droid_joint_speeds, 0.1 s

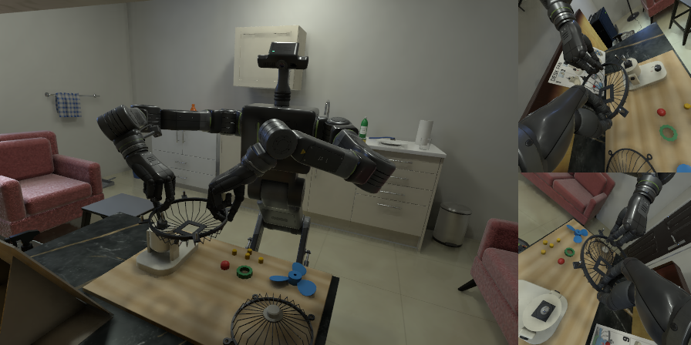R joints 96 39 -89 71 122 -71 -57, 559 -165 986, 0 0 -100, 10 99 0, 1, tips 15 38 124, 23 53 125, 7 53 124, -10 41 58, -22 41 53. L joints 81 22 -64 79 87 -73 -21, 543 6 986, 0 0 -100, -29 96 0, 0, tips 15 -38 124, 23 -52 126, 6 -53 124, -10 -41 58, -21 -40 53. Torso joints 273. Base. Camera 1086 239 1267, -92 -27 -28, -30 95 6

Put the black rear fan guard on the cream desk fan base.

[-0.01, 0.52, 0.09, 0.36, 0.01, -0.16, -0.10, 1.00, 0.000, 0.000, 0.000, 0.000, 0.000, 0.000, 0.000, 0.000, 0.000, 0.000, 0.000, 0.000, 0.000, 0.000, 0.000, 0.04, -0.25, -0.10, 0.22, -0.20, 0.07, 0.49, 1.00, 0.000, 0.000, 0.000, 0.000, 0.000, 0.000, 0.000, 0.000, 0.000, 0.000, 0.000, 0.000, 0.000, 0.000, 0.000, -0.001, 0.000, 0.000, 0.00]
